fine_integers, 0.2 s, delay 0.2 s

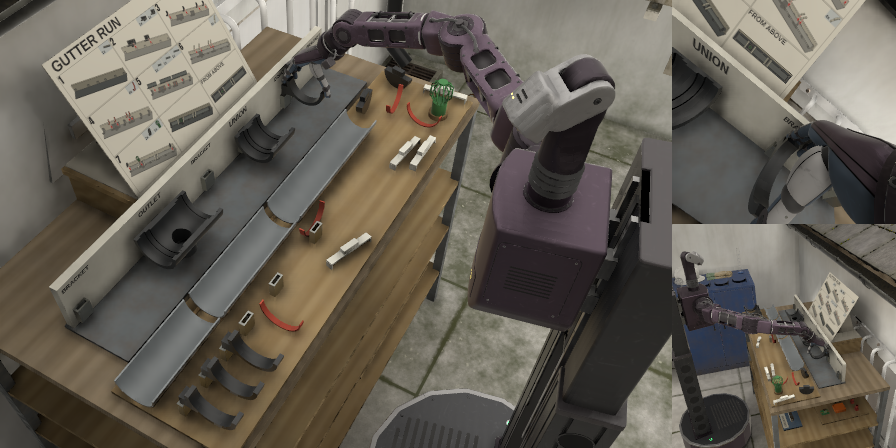R 577 -499 97, 1 6 -100, 98 -22 0, 81, tips 13 -16 100, 18 96 101, 3 92 104, -11 83 102, -24 82 89. Base. Camera 148 733 1116, 18 -63 -75, -96 -29 2
57661,-49891,9688,-24157,-19405,-765,8060,1310,-1645,10018,1782,9564,10140,342,9184,10424,-1057,8306,10162,-2360,8248,8853,0,0,0

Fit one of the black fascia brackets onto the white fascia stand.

57515,-49824,8074,-24193,-19667,173,8060,1160,-1952,9812,1778,9859,9939,342,9532,10221,-1057,8705,10163,-2360,8600,8649,3,2,0
